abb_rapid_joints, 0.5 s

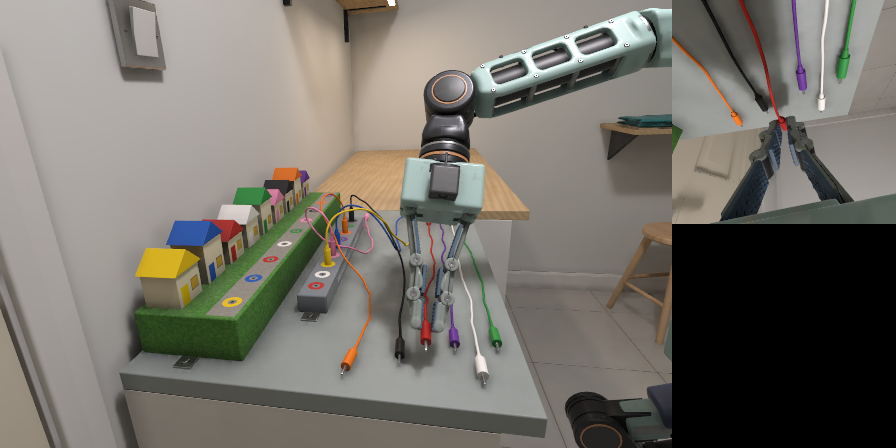R joints -15 20 -8 86 42 68 82, 551 247 59, 9 60 -80, -99 0 -11, 10. Torso joints 43. Base. Camera 559 659 303, 21 -93 -31, -98 -21 -5
MoveAbsJ [-15.2,20.2,-7.9,85.8,41.7,67.9,81.9], vmax, fine, tool0;
g_MoveTo 10.5;
Set_torso [43.0];
Set_base [0.0,0.0,0.0];

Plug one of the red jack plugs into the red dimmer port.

MoveAbsJ [-25.3,14.0,-11.2,82.5,14.8,57.7,84.0], vmax, fine, tool0;
g_MoveTo 0.0;
Set_base [0.0,-0.1,0.0];
